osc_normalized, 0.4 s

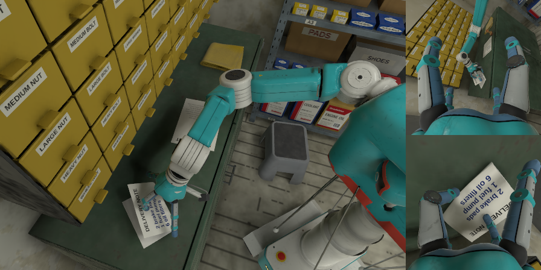R 620 -287 842, 43 1 -90, 90 0 43, 64, tips 0 -40 123, 93 0 112, 0 37 123, -95 0 109. L 446 106 1044, -20 -98 -7, -92 21 -32, 126, tips 0 73 123, 73 0 123, 0 -73 123, -73 0 123. Camera 666 -7 1545, -30 -50 -81, -89 45 4

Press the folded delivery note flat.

[-0.066, -0.003, 0.141, -0.005, 0.064, -0.005, -0.05, 0.000, 0.000, 0.000, 0.000, 0.000, 0.000, 0.000, 0.015, -0.002, 0.000, 0.000, 0.000, 0.000, 0.000, 0.000, 0.000, 0.000, 0.000, -1.00, 0.000, 0.000, 0.000, 0.000, 0.000, 0.000, 0.000, 0.000, 0.000, 0.000, 0.000, 0.000]
